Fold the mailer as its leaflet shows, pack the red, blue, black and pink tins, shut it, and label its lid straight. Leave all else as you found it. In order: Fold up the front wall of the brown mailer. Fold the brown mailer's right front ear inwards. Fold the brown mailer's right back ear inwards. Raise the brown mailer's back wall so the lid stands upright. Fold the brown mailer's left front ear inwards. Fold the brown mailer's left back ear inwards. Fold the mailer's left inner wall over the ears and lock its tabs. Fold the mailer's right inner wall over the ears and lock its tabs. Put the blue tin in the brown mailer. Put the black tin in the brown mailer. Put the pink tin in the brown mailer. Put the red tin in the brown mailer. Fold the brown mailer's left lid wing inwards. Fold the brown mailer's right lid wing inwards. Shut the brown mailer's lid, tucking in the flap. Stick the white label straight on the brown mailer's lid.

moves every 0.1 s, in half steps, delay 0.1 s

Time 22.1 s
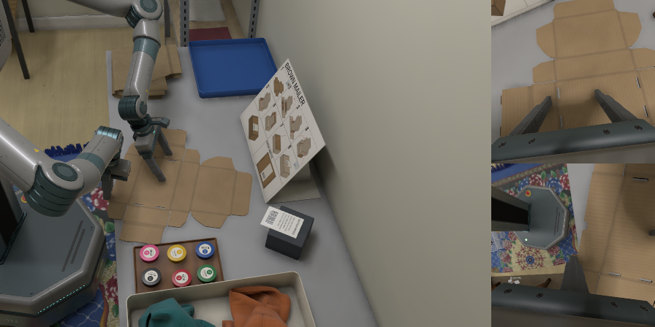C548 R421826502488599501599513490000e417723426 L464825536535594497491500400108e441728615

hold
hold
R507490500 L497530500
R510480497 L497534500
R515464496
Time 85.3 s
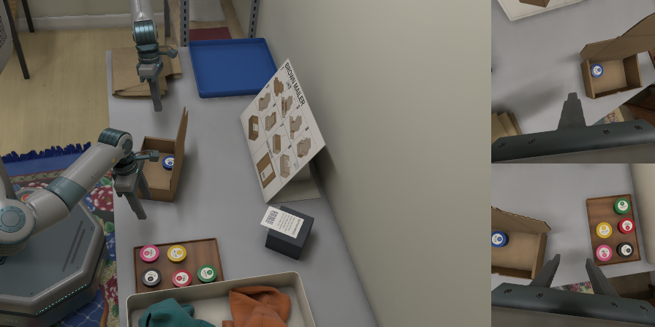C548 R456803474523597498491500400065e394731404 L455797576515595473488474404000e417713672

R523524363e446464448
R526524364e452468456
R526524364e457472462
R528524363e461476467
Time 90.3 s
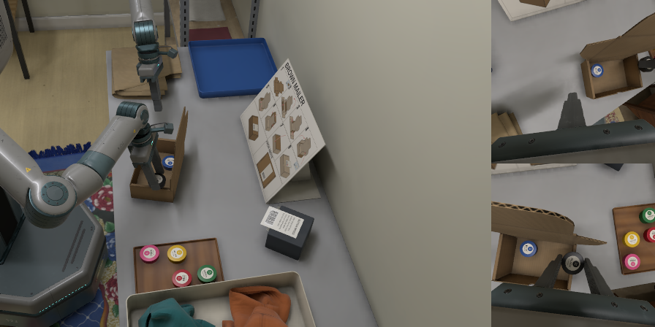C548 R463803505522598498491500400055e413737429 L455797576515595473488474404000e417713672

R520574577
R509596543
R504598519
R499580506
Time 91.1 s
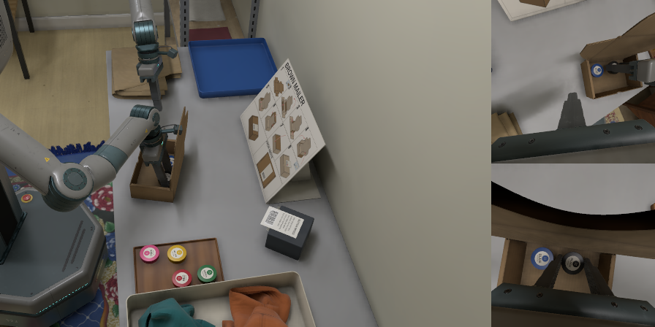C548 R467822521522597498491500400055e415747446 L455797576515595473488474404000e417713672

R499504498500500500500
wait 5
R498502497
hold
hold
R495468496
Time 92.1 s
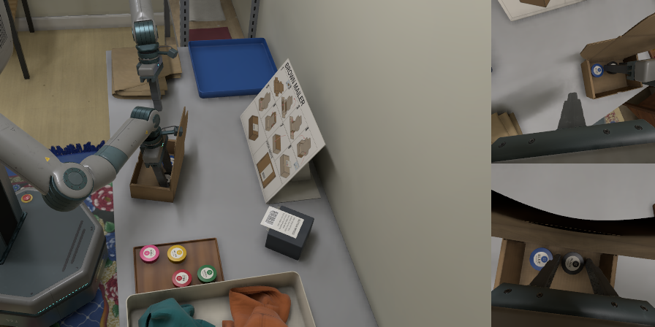C548 R467823521522597498491500400065e415747447 L455797576515595473488474404000e417713672

R494434495
R490398483
R484388465
R474408427e494448422
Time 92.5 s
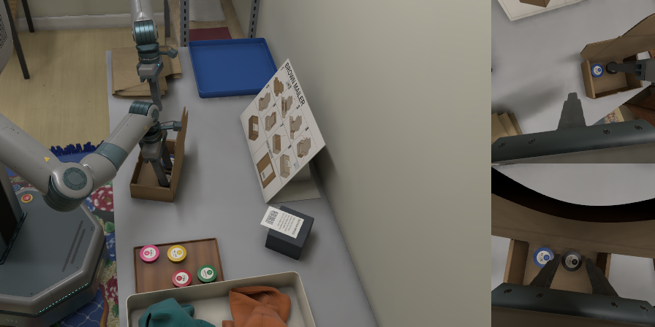C548 R467816520523597498491500400065e416744444 L455797576515595473488474404000e417713672

R466442393e471456397
R461474367e451466380
R460490355e436470376
R459496354e426470376
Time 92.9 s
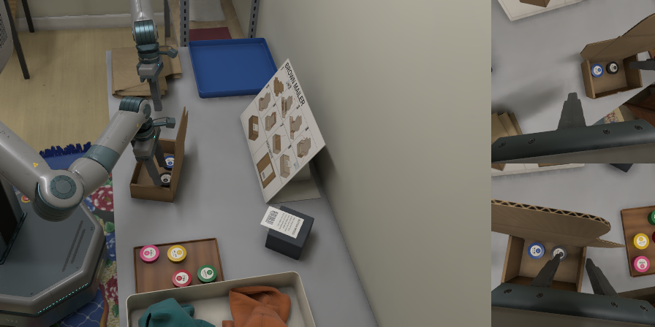C548 R463804507523597498491500400065e413738430 L455797576515595473488474404000e417713672

R460498353e419466381
R466504353e417464388
R476510353
R493522353
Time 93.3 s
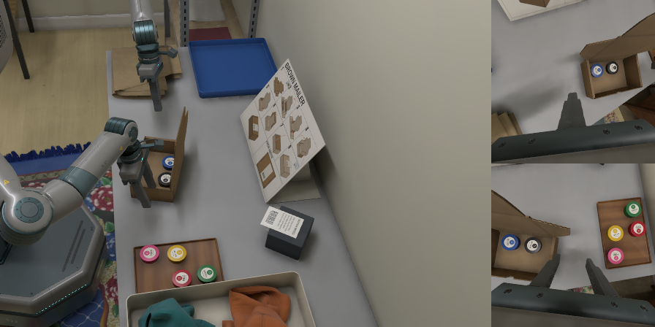C548 R458803487523597498491500400065e400733411 L455797576515595473488474404000e417713672

R509532354
R520540356
R524540365
R519530401
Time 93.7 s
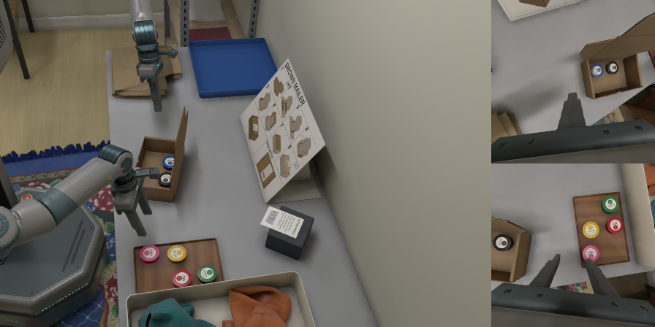C548 R458807461522597498491500400065e388729398 L455797576515595473488474404000e417713672

R512518442
hold
hold
hold
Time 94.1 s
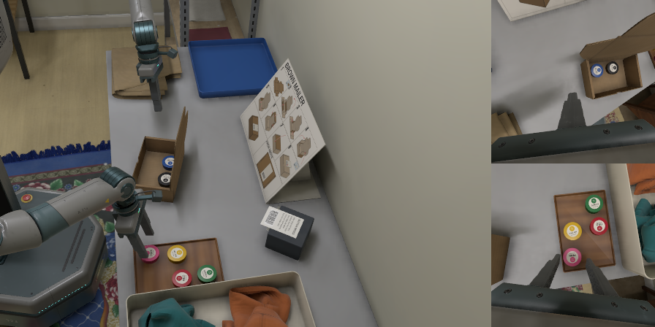C548 R460811449522598498491500400065e383728394 L455797576515595473488475404000e417713672

hold
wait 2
R497500502
R498500504
hold
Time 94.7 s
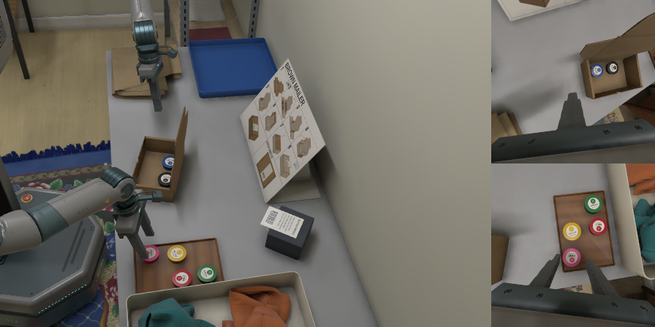C548 R460811448522597498491500400065e383728394 L455797576515595473488474404000e417713672

hold
hold
hold
R503530500e508504507
R507556500
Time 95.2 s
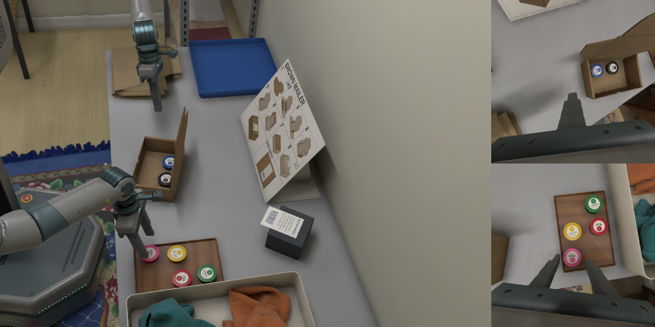C548 R460811449522597498491500400065e383728395 L455797576515595473488474404000e417713672

R510570500
R510566500
R506544498
R503526500
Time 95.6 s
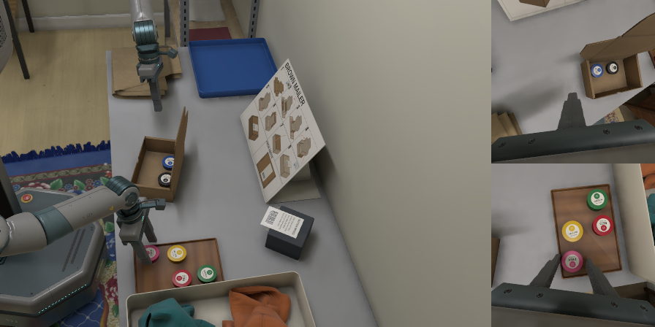C548 R462821449522598498491500400065e385731397 L455797576515595473488474404000e417713672

hold
hold
hold
R498502501500500500485
hold
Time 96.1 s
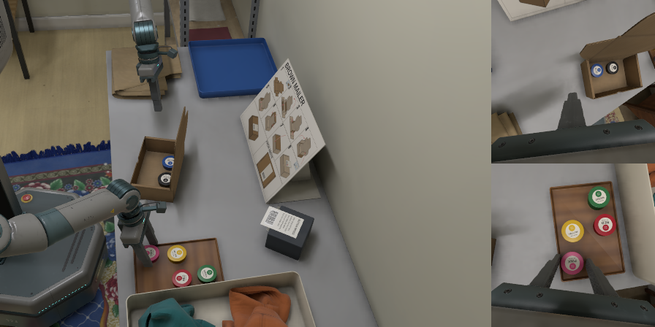C548 R462823449522597498491500400065e385733398 L455797576515595473488474404000e417713672

hold
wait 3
R496458508
R491418522
R483398555
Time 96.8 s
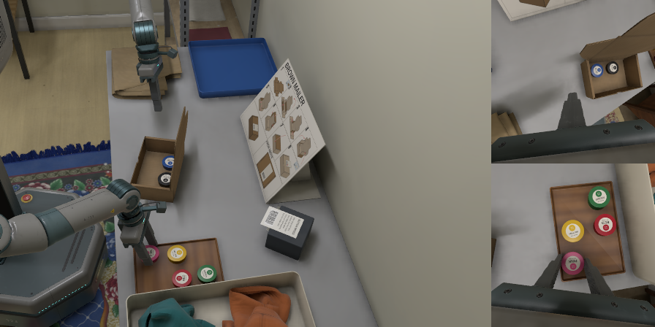C548 R462822449522597498491500400055e385732398 L455797576515595473488474404000e417713672

R469412590e534478512
R461434619500500500500e548496531
R462446633e559508546
R468462641e568518562
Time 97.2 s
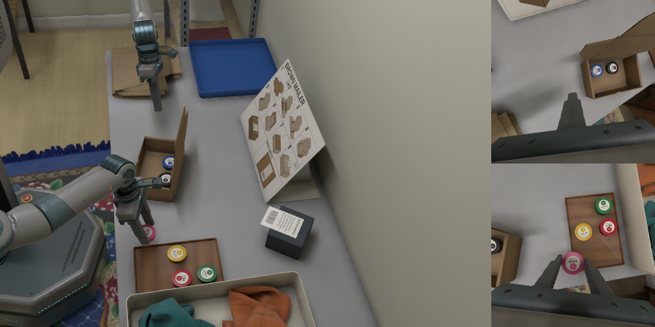C548 R459807460523597498491500400055e388729398 L454797576515595473488475404000e417713672

R477474647
R486488650
R493496652
R496500652
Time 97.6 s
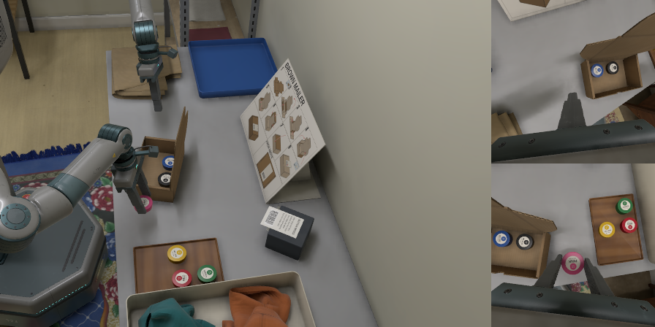C548 R455802482523597498491500400055e399733409 L455797576515595473488475404000e417713672

R499504653e575530621
R499504653e571526626
R499504653e565522631
R499504653e558522636
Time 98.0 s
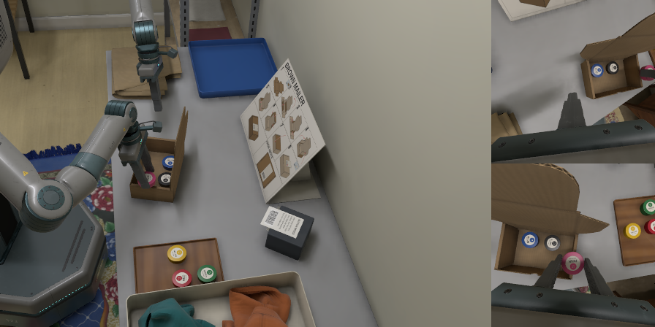C548 R455803506522597498491500400055e410739428 L455797576515595473488474404000e417713672

R500510647e550520635
R499540623
R499574590
R496596552
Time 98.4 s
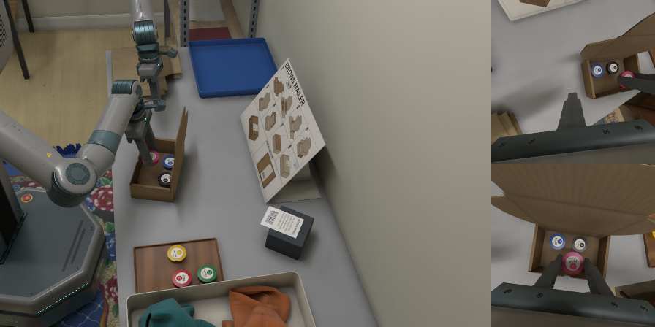C548 R455804529522597497491499400055e418743449 L455797576515595473488474404000e417713672

R498596524
R498580507
R497558500
R499536498
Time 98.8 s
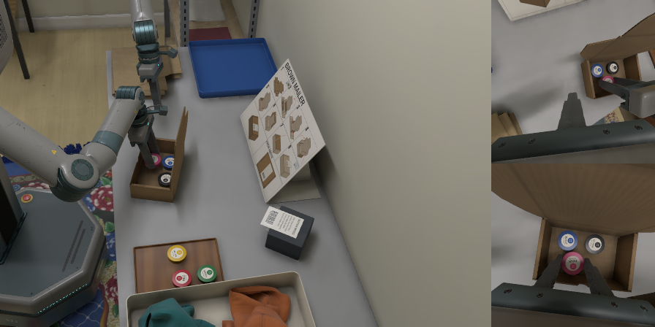C548 R455819536522597497491499400055e416750456 L455797576515595473488474404000e417713672

R499522498502500499510
R499510498
R498506497500500500500
hold
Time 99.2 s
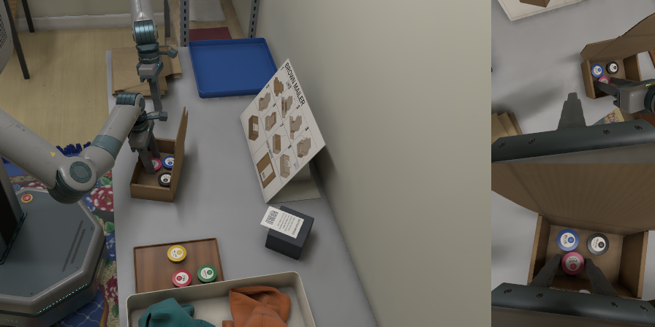C548 R455823536523597498491500400065e414752456 L455797576515595473488474404000e417713672

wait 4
R499500498
R498500497
hold
hold
hold
R496468498e514478495
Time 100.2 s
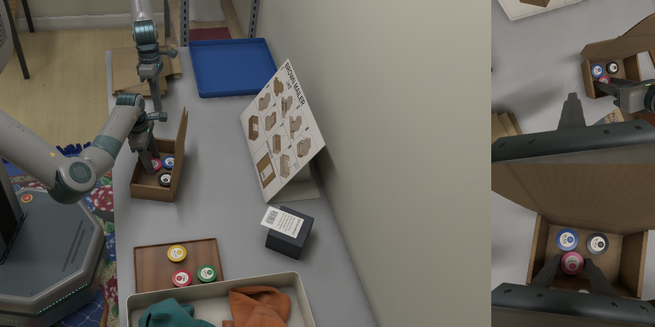C548 R455823535522597498491500400065e414752456 L455797576515595473488474404000e417713672

R495434496e523464491
R494398485e528450477
R491388467500502500500e524446462
R492410432500506500500e508454434
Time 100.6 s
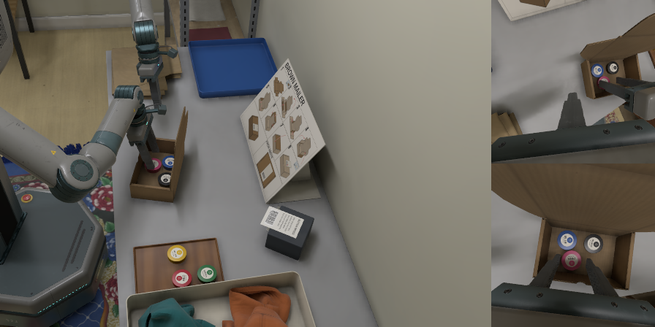C548 R454813535523597498491500400065e416748455 L455797576515595473488474404000e417713672

R494444398500510500500e489464411
R496474371500514500500e472472391
R500490358500516500500
R500496356500516500500
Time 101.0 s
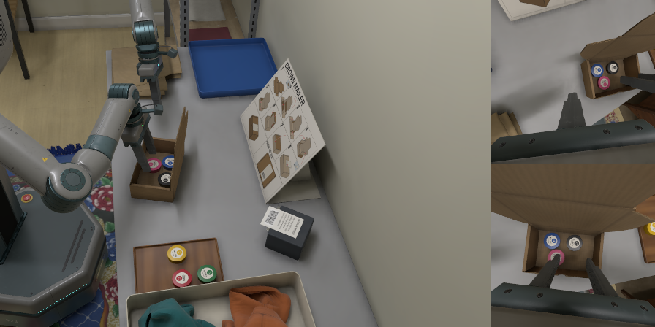C548 R454804520523597497486500401065e416743442 L455797576515595473488474404000e417713672

R498498357500516500500
R498498357500514500500
R499500354498516501500e440468395
R503500353498516501500e439464401
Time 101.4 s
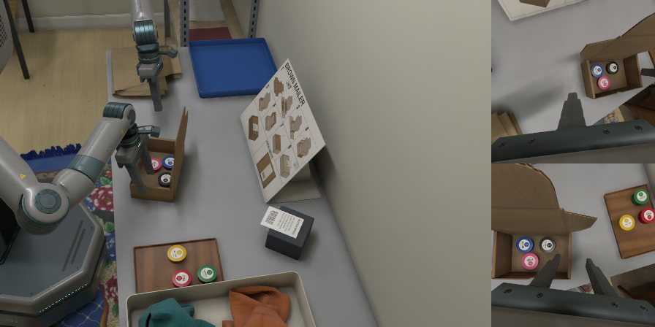C548 R454803497522597495478500403065e407740424 L455797576515595473488474404000e417713672

R509502354498516501500e439462408
R524506361500516500500e446462420
R540510366500516500500
R558516373500516500500
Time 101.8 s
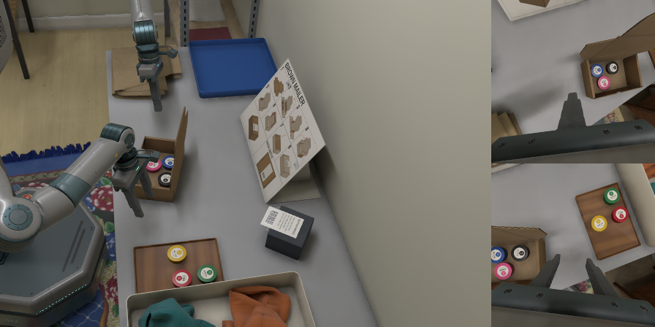C548 R456803475521597493469500405065e398735409 L455797576515595473488474404000e417713672

R568518377500516500500
R576520381499516498500
R579520382499516498500
R579520382499516498500
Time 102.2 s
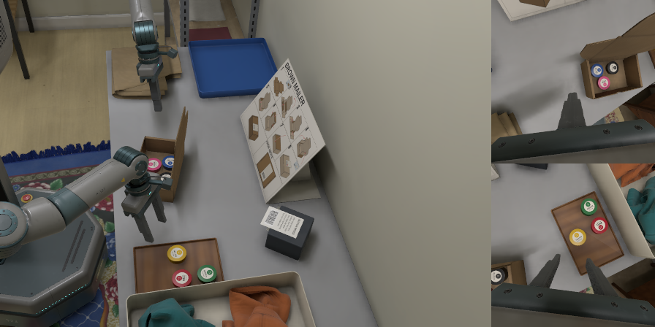C548 R467806456520598492461500408065e393731403 L455797576515595473488474404000e417713672

R579520382499516498500
R579520382499518498500e518486507
R574520388499516498500e521486512
R554516418499512498500
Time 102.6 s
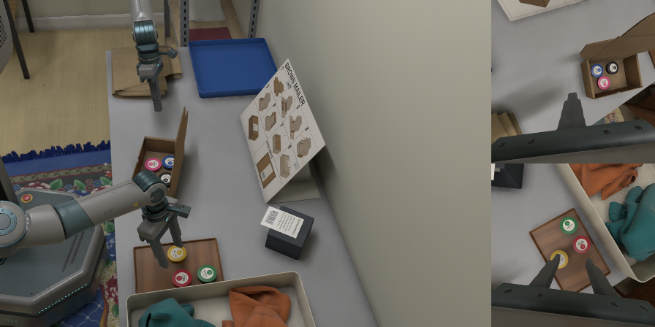C548 R480809438519598490453500412065e394730403 L455797576515595473488474404000e417713672

R530510453
hold
hold
hold
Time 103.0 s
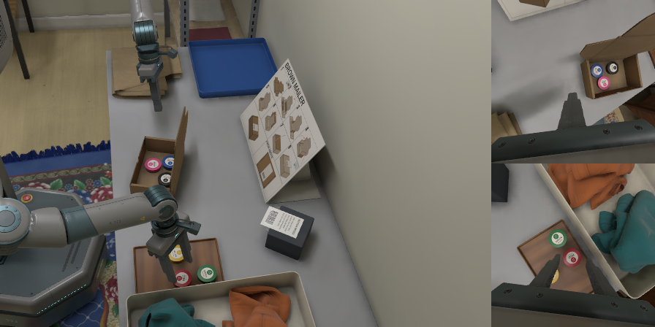C548 R485811430519597489450500414065e396728404 L455797576515595473488475404000e417713672

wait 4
R497500502
hold
hold
hold
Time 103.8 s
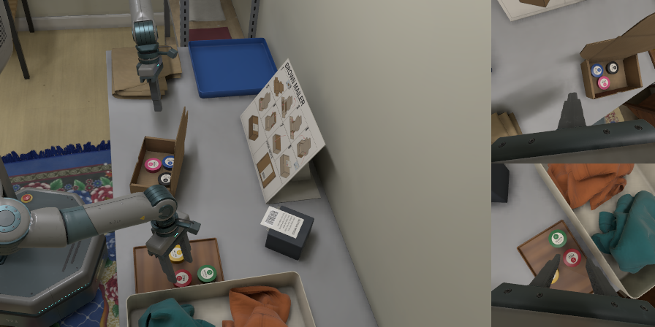C548 R485811430520597488450500414065e396728404 L455797576515595473488474404000e417713672

R502530499
R506556498
R508570497
R509564496
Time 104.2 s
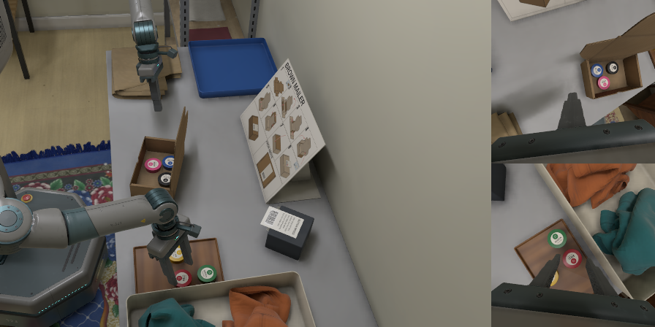C548 R486815429519597489450500414065e396730405 L455797576515595473488474404000e417713672

R505544496
R503524498
hold
R498504501
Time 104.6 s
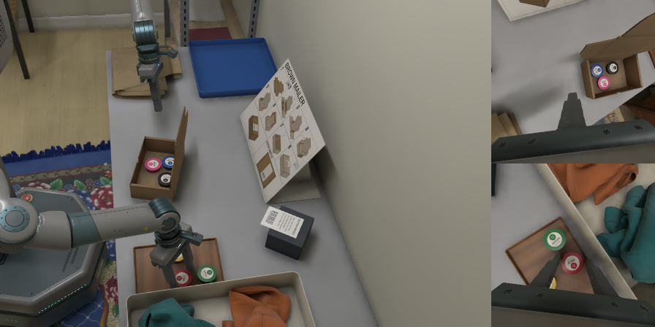C548 R487822429519597488450500414065e397734408 L455797576515595473488474404000e417713672

hold
R498502501500500500485
hold
hold
hold
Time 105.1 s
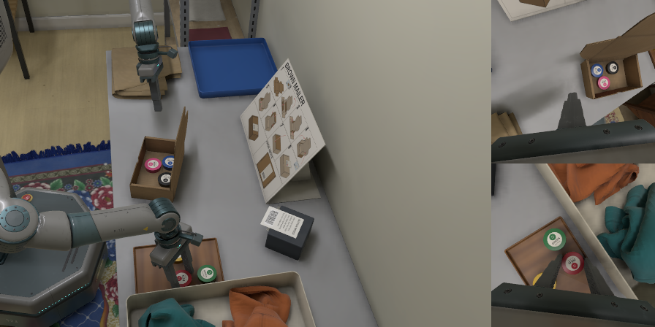C548 R487823429519597488450500414055e397734408 L455797576515595473488474404000e417713672

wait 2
R493460508
R484422519500498500500
R465410546500492500500e491460467
R441428578500486500500e485470469
R425452603500480500500
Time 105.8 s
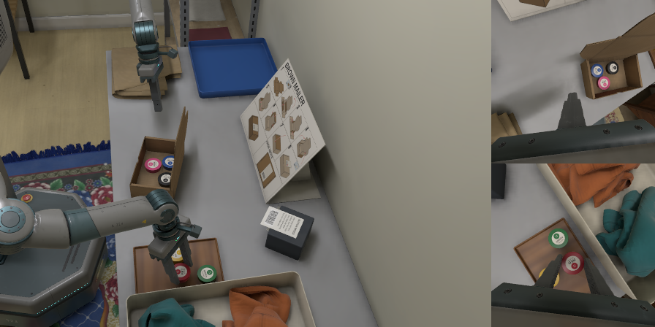C548 R486814431520597489451500413055e396731405 L455797576515595473488474404000e417713672

R416468615501478502500
R414474619501478502500
R414476619501478502500
R412478620501478502500
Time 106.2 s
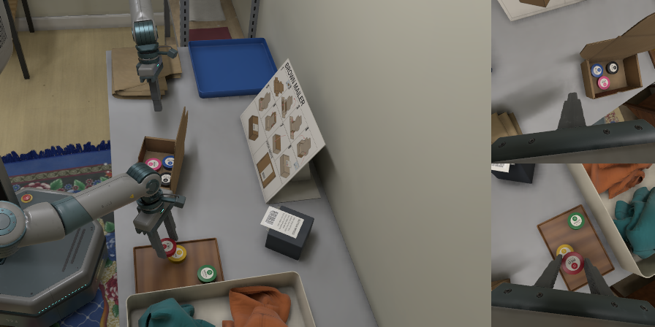C548 R474807448521597491460500408055e393729402 L455797576515595473488474404000e417713672

R413478622501478502500e514508515
R420480624501478502500e525510527
R431482628500480500500e538514541
R451490636500482500500
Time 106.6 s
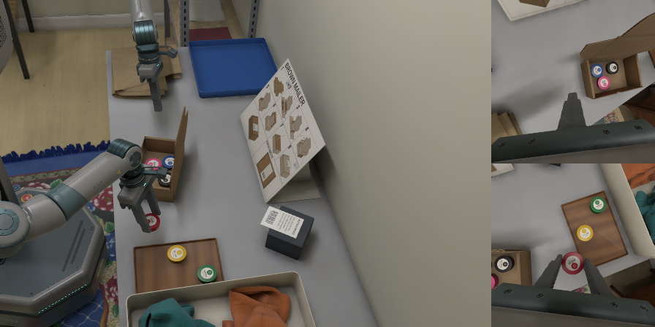C548 R460804466522597493471500404055e394731404 L455797576515595473488474404000e417713672

R468496641500482500500
R482502648501484502500
R488504648501484502500
R491506649500486500500e569526610
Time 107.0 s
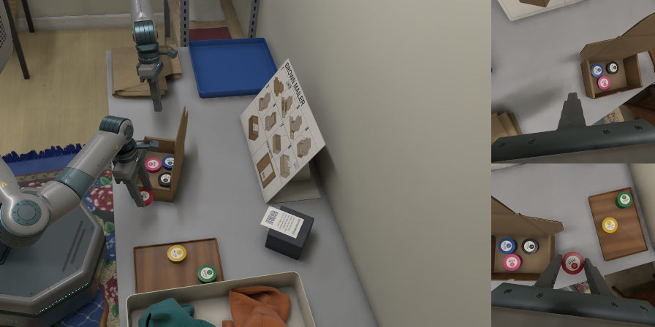C548 R454802488522597496481500402055e402736415 L455797576515595473488474404000e417713672

R492512643502486499500e562524611
R495540618502488499500
R496574585502490499500
R497596550
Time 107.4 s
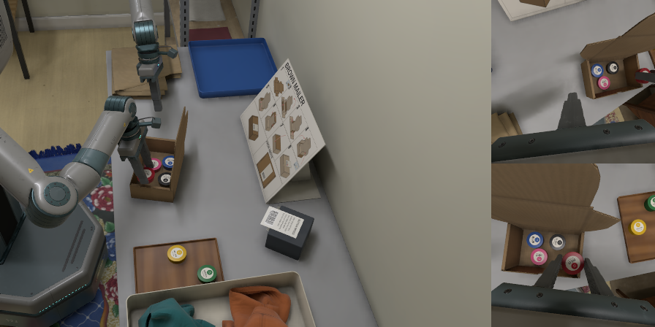C548 R453804510522597497488500401055e411741431 L455797576515595473488474404000e417713672

R497598522
R496580508
R496560501
R497536500
